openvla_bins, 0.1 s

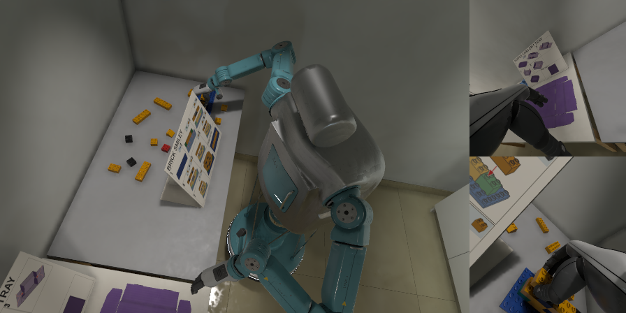R -175 -267 1526, -10 55 83, -98 -20 1, 26, tips 16 23 125, 20 64 126, 4 65 125. L -67 381 931, -11 54 83, 92 -25 28, 96, tips 15 12 123, 21 -106 124, 4 -106 125. Base. Camera 1232, 11 -55 -83

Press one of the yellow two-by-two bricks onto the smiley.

128 128 128 128 128 128 31 128 128 128 128 128 128 128 128 128 128 128 128 128 128 128 255 128 128 128 128 128 128 128 128 128 128 128 128
